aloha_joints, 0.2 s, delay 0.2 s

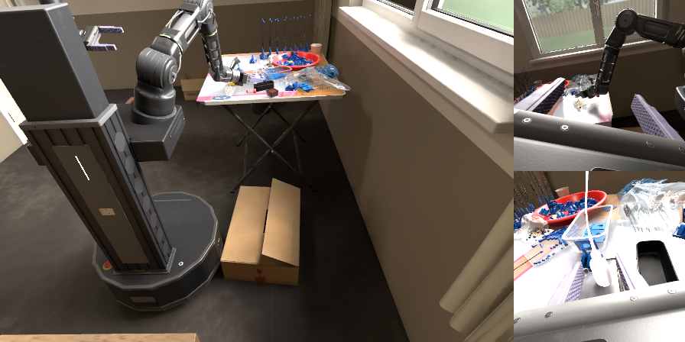R joints 13 51 -12 102 39 -56 158, 627 -512 749, 58 -72 -37, -78 -63 0, 52. L joints 67 34 59 108 38 72 40, 463 104 1027, -1 -100 -7, -93 3 -38, 110. Torso joints 462. Camera -875 -563 1296, 78 5 -62, 1 -100 -6
[1.168, 0.600, 1.036, 1.884, 0.656, 1.252, 0.705, 1.00, 0.225, 0.886, -0.206, 1.781, 0.686, -0.984, 2.754, 0.48, 0.462]

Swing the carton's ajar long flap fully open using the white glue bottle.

[1.168, 0.600, 1.036, 1.884, 0.656, 1.252, 0.706, 1.00, 0.225, 0.885, -0.207, 1.779, 0.688, -0.982, 2.750, 0.13, 0.462]
